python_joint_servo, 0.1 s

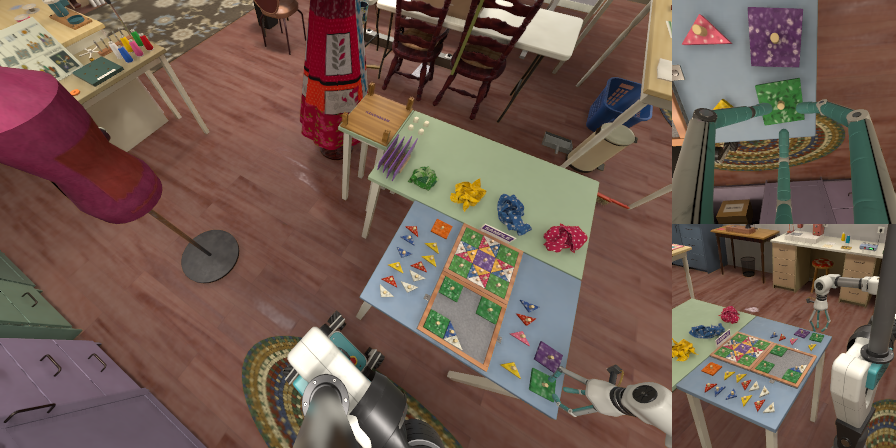R joints 106 81 -113 78 -86 79 -70, 489 -567 68, 0 0 -100, -41 -91 0, 38, tips 0 -25 199, 22 13 200, -22 12 200. Torso joints 328. Base. Camera 87 43 1035, 33 31 -89, 68 -73 -1
arm.servo_j([1.848, 1.422, -1.979, 1.368, -1.502, 1.379, -1.219])
arm.gripper.move(0.038)
arm.move_thumb(0.000, -0.025, 0.199)
arm.move_index(0.022, 0.013, 0.200)
arm.move_middle(-0.022, 0.012, 0.200)
torso.move(0.328)
base.move(0.000, 0.000, 0.000)

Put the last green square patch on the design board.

arm.servo_j([1.844, 1.420, -1.981, 1.356, -1.495, 1.375, -1.231])
arm.gripper.move(0.037)
arm.move_middle(-0.021, 0.012, 0.199)
base.move(-0.001, 0.006, -0.002)
